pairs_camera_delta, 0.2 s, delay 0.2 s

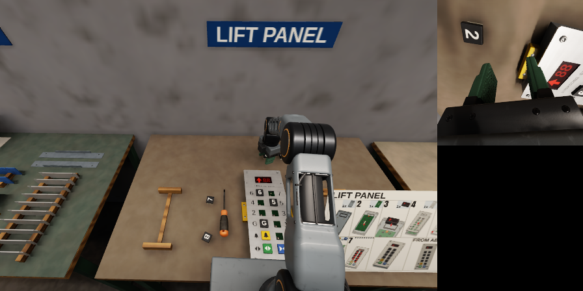R 222 54 898, 0 70 72, 36 67 -65, 46. Base. Camera 758, 0 -70 -72

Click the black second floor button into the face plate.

position x=+18 y=-40 z=+43 rotation rx=+0.4 ry=+16.0 rz=+16.6 | base forward=+0 left=+0 turn_left=+0.0
